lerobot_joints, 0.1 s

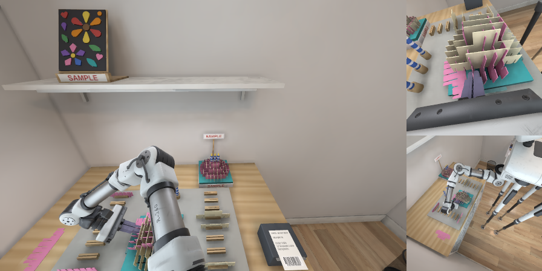R joints -16 104 -125 92 113 -109 7, 561 252 59, 0 -80 -59, -100 0 0, 1. Torso joints 679. Base. Camera 261 -3 657, 87 -3 -49, -4 -100 0
{"j1.pos": -16.3, "j2.pos": 104.1, "j3.pos": -125.1, "j4.pos": 91.7, "j5.pos": 112.9, "j6.pos": -108.7, "j7.pos": 7.4, "grip.pos": 1, "t1.pos": 678.9, "forward.pos": 0.0, "left.pos": 0.0, "turn_left.pos": 0.0}

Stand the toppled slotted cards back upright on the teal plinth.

{"j1.pos": -16.2, "j2.pos": 104.0, "j3.pos": -125.1, "j4.pos": 91.6, "j5.pos": 113.0, "j6.pos": -108.8, "j7.pos": 7.4, "grip.pos": 0, "t1.pos": 678.9, "forward.pos": -0.1, "left.pos": 0.1, "turn_left.pos": 0.0}
